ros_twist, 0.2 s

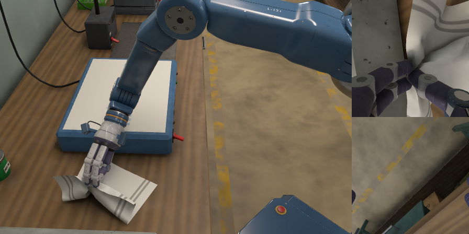R 659 -225 942, 0 0 -100, 0 100 0, 126, tips 0 -75 146, 12 74 147, -12 74 147. L 434 632 892, -37 75 -55, 25 -49 -84, 0, tips 0 6 146, 12 -5 148, -12 -5 147. Camera -88 850 1549, 55 -52 -65, -68 -73 1

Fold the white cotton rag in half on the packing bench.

right_twist: {linear: {x: 0.000, y: 0.000, z: 0.000}, angular: {x: 0.00, y: 0.00, z: 0.00}}
right_gripper: {position: 0.126}
right_thumb: {thumb_x: 0.000, thumb_y: 0.000, thumb_z: 0.000}
right_index: {index_x: 0.000, index_y: 0.000, index_z: 0.000}
right_middle: {middle_x: 0.000, middle_y: 0.000, middle_z: 0.000}
left_twist: {linear: {x: 0.007, y: -0.016, z: 0.004}, angular: {x: 0.04, y: 0.02, z: 0.00}}
left_gripper: {position: 0.000}
left_thumb: {thumb_x: 0.000, thumb_y: 0.000, thumb_z: 0.000}
left_index: {index_x: 0.000, index_y: 0.000, index_z: 0.000}
left_middle: {middle_x: 0.000, middle_y: 0.000, middle_z: 0.000}
